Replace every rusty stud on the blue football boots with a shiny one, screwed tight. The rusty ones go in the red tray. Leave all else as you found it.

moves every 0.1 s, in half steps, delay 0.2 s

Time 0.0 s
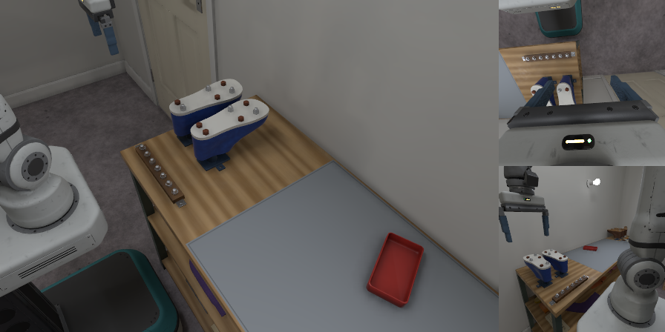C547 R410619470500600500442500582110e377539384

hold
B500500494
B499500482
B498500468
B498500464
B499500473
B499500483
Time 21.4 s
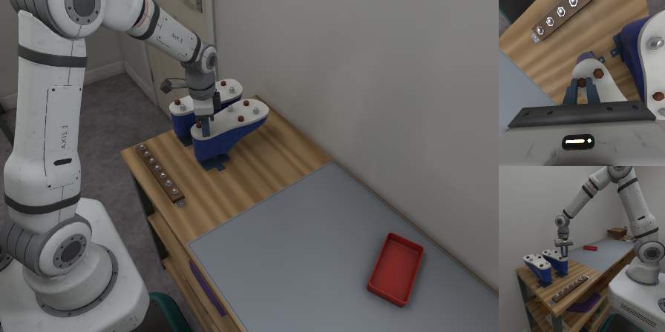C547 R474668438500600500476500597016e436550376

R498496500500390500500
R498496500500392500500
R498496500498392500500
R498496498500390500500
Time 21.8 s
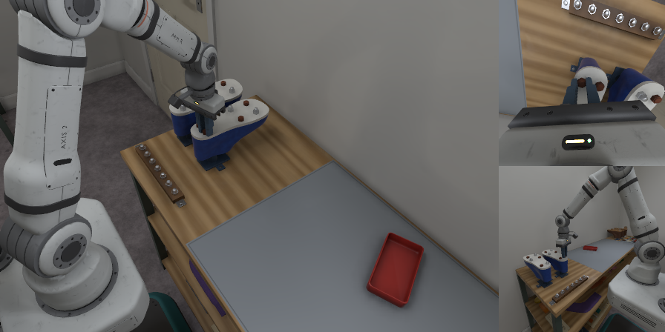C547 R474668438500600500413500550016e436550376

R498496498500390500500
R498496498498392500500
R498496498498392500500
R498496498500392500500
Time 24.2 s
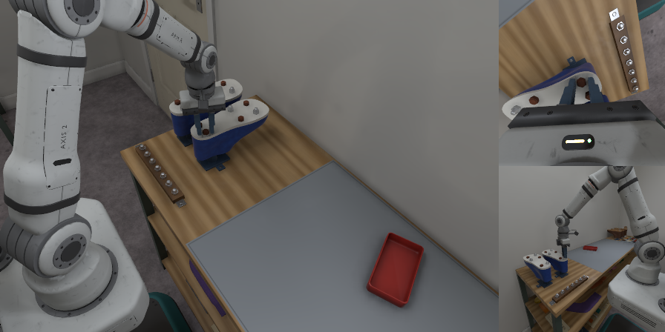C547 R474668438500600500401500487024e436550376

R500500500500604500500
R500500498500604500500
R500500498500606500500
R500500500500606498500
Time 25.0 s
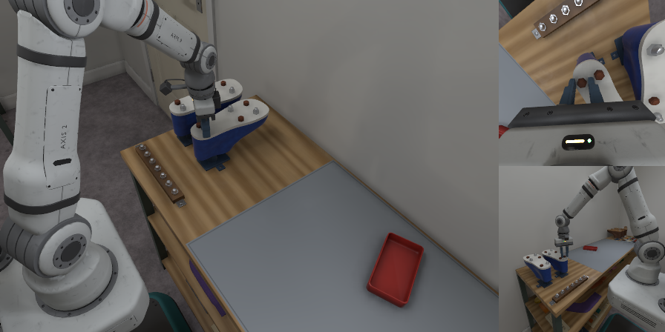C547 R474668438500600500488500599024e436550376

R500500500502606500500
R500500500502602500500
R500500500500590500500
R500500500500574500476
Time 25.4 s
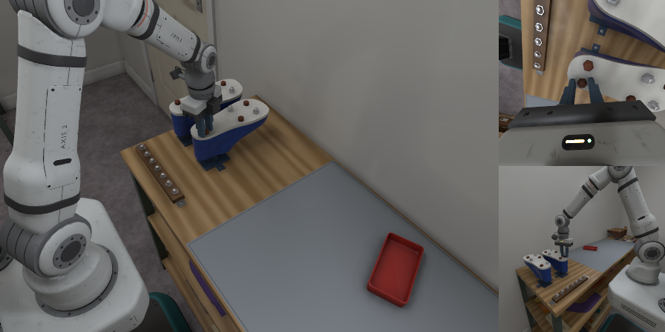C547 R474668438500600500562500579024e436550376

R500498500500546500500
R500498500500518500500
R500500500500494500500
R498500500500474500500
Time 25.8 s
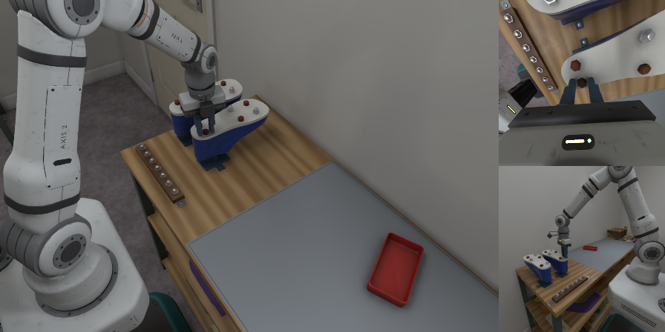C547 R474668438500600500593500536021e436550376

R498500500500440500500
R498500500500408500500
R498500500500394500500
R498500500500390500500
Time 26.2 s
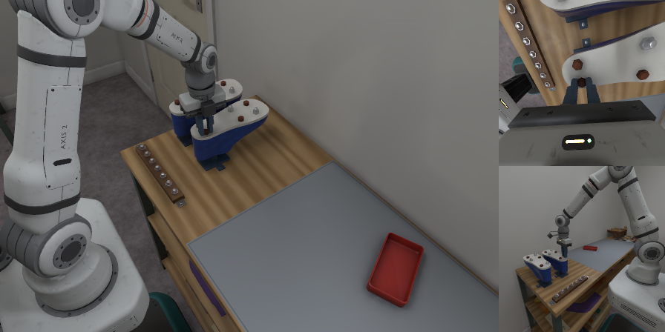C547 R474668438500600500584500554016e436550376

R498500500500390500500
R498500500500390500500
R498500500500390500500
R498500500500390500500
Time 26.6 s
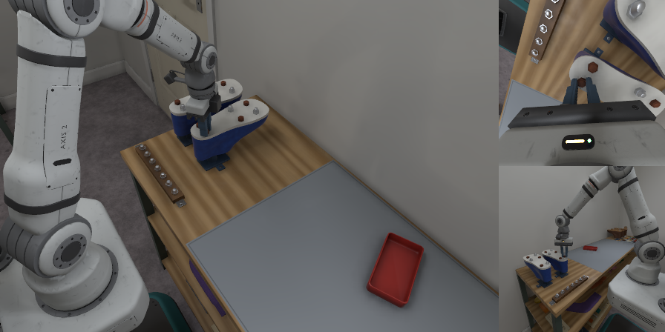C547 R474668438500600500519500598016e436550376

R498500500500390500500
R498500500498390500500
R498500500498390500500
R498500500500390500500
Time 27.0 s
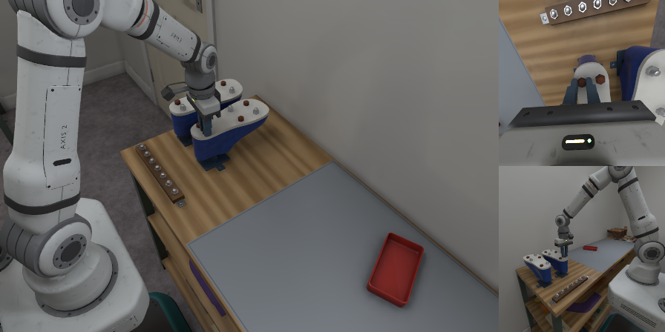C547 R474668438500600500442500581016e436550376

R498500500500390500500
R498500500500390500500
R498498500500390500500
R498498500500390500500
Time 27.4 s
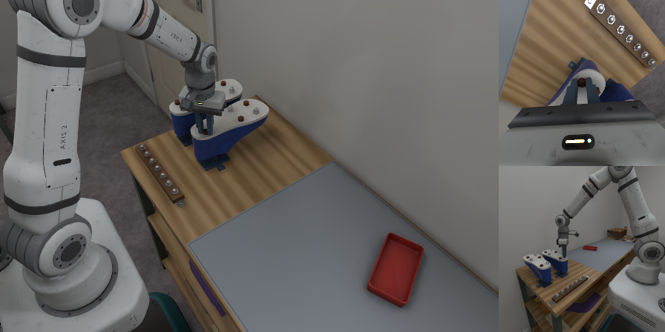C547 R474668438500600500403500523016e436550376

R498498500500390500500
R498498500500390500500
R498498500500390500500
R498498500500398500500
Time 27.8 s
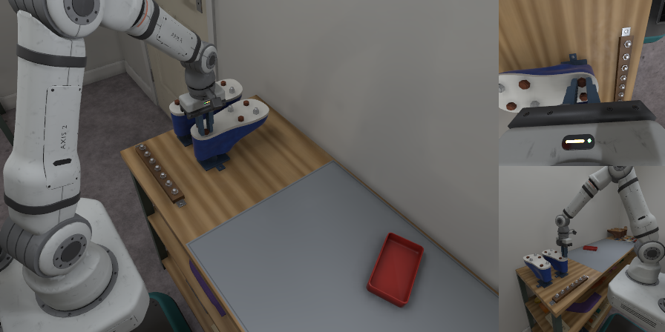C547 R474668438500600500423500437016e436550376

R498498500500436500500
R498498500500476500500
hold
hold
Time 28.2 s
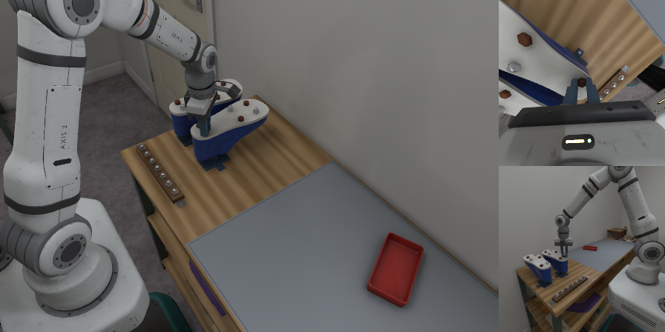C547 R474668438500600500479500402016e436550376

R498498500500502500510
R498498500500506500508
R500498500500512500500
R500500500500520500500
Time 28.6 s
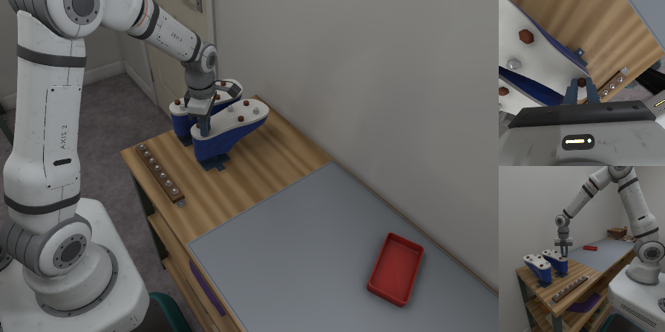C547 R474668438500600500481500402016e436550376

R500500500500538500500
R500500500500560500500
R500500500500584500500
R500500500500598500500
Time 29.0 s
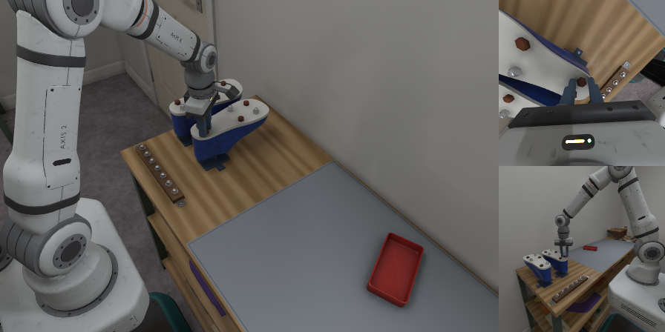C547 R474668438500600500470500405024e436550376

R500500500500604500500
R500500500500604500500
R500500500500604500500
R500500500500606500500
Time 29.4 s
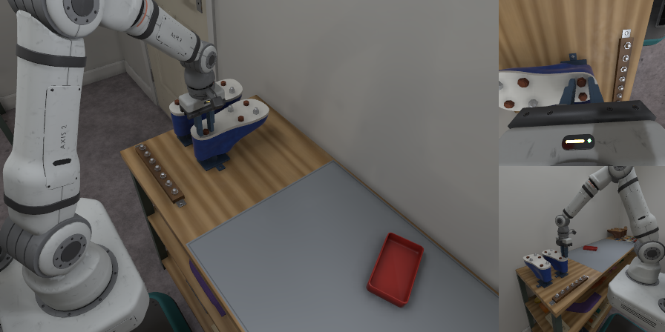C547 R474668438500600500413500450024e436550376

R500500500500606500500
R500500500500604500500
R500500500500604500500
R500500500500606500500
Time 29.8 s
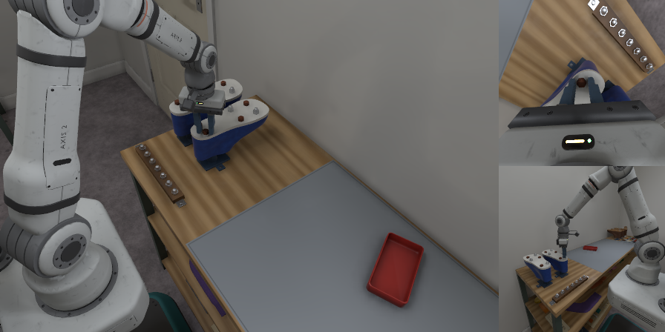C547 R474668438500600500404500526024e436550376

R500500500500606500500
R500500500500604500500
R500500500500604500500
R500500500500606500500
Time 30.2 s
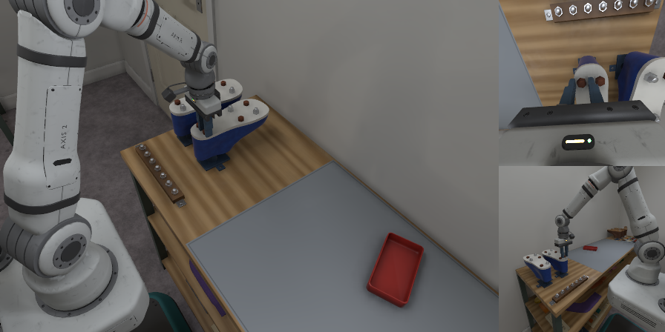C547 R474668438500600500451500587024e436550376

R500500498500606498500
R500498498500606498500
R498498500502604500500
R500500500502602500500
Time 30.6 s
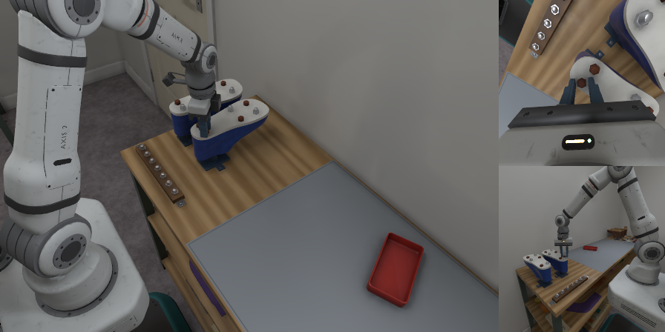C547 R474668438500600500527500596024e436550376

R500500500500590500500
R500500500500574500476
R500500500500546500500
R500500500500520500500
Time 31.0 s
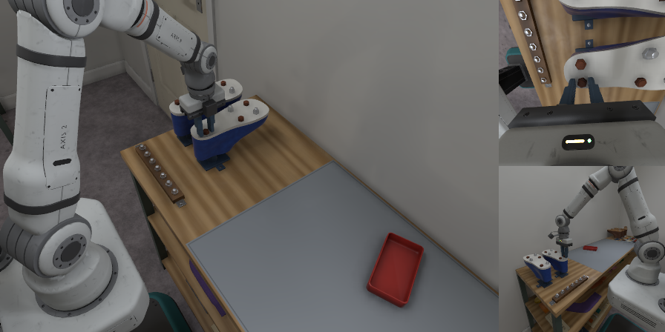C547 R474668438500600500581500559024e436550376

R498498500500496500500
R498498500500474500500
R498498500500438500500
R498498500500406500500
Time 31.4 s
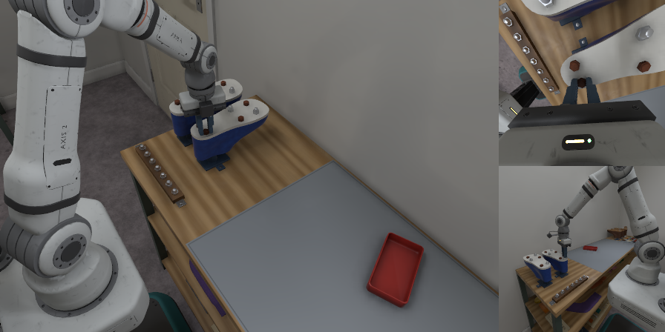C547 R474668438500600500594500534016e436550376

R498498500500392500500
R498496500500390500500
R498496500498390500500
R498496500498390500500
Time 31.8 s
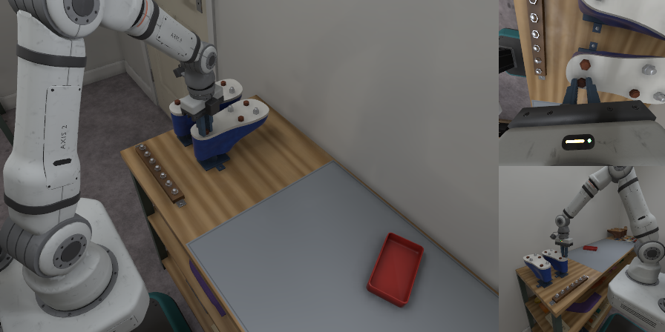C547 R474668438500600500565500576016e436550376

R498496500500390500500
R498496500500390500500
R498494500500390500500
R498494500498390500500
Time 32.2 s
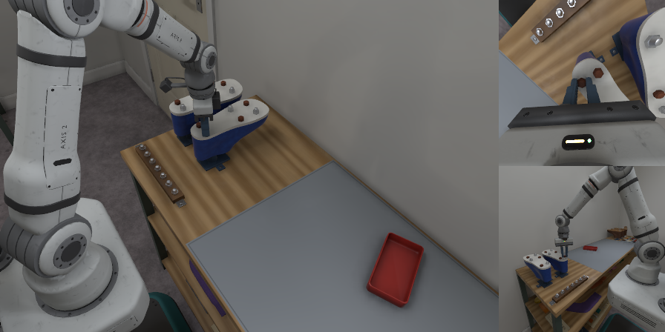C547 R474668438500600500478500598016e436550376

R498494500498390500500
R498494500500390500500
R498494500500390500500
R498494500500390500500
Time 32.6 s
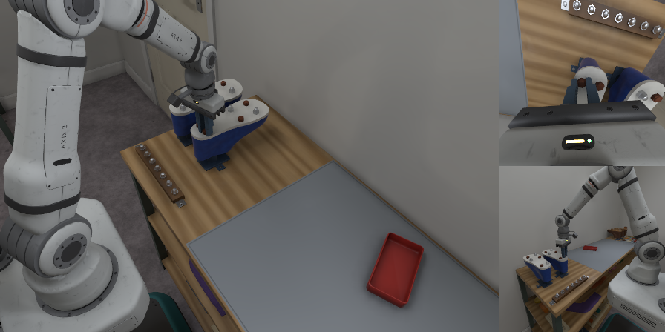C547 R474668438500600500414500551016e436550376

R498492500500390500500
R498492500500392500500
R498492500500392500500
R498492500500390500500
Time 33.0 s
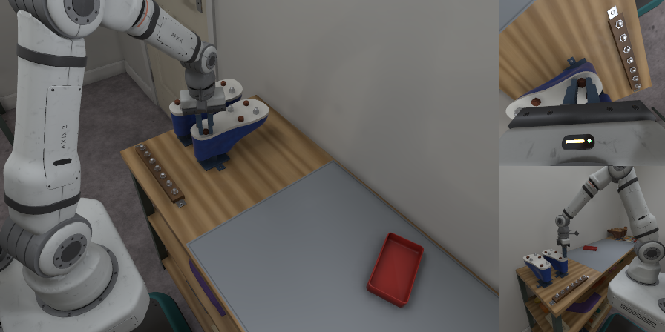C547 R474668438500600500402500482016e436550375

R498492500500390500500
R498492500500398500500
R498492500500436500500
R500494500500476500500
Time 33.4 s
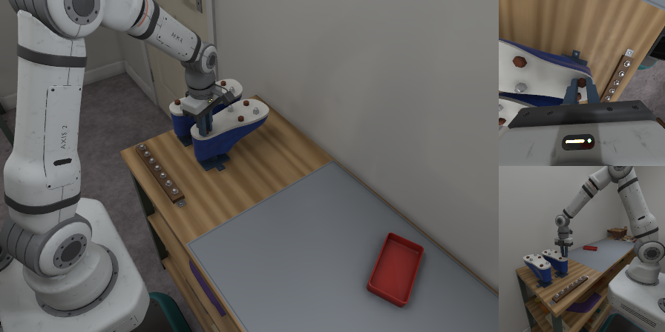C547 R474668438500600500454500411016e436550376

hold
R500500500
R498496498
R500478498
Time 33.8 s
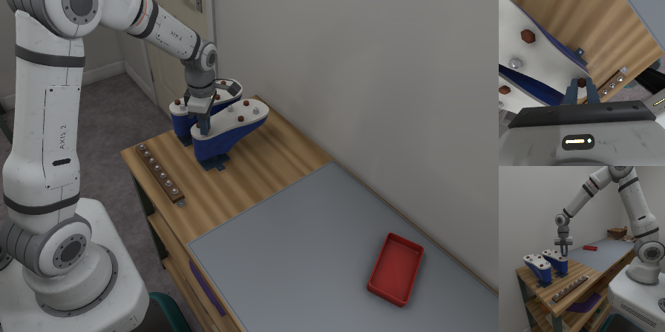C547 R474667438500600500482500402016e436550375

R507458495
R525460485500502500500
R546476470
R570492456500504500500
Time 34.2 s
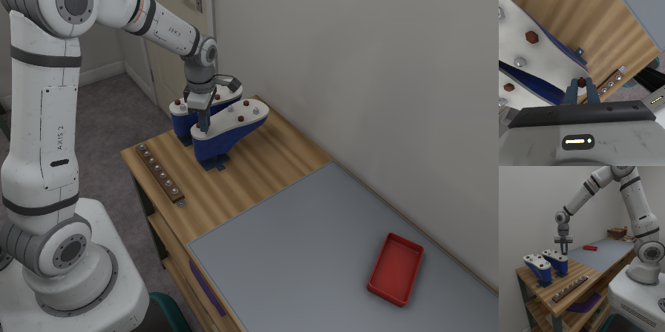C547 R474662438500600500481500402016e435549373

R586500447500506500500
R593508443498506500500
R593514443498504498500
R592518444500504498500
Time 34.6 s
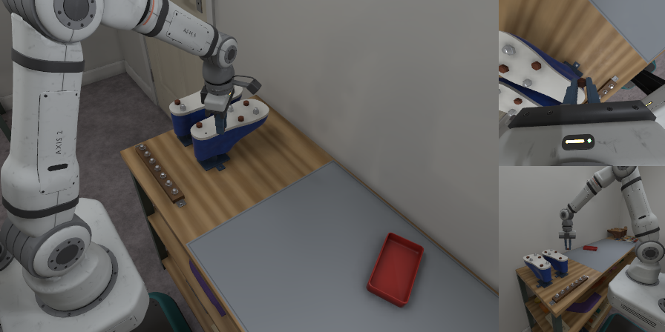C547 R488659429499600501478500402016e439548369

R593520443500506500500
R593522443498506500500
R592520444498506498500
R590520444500506498500
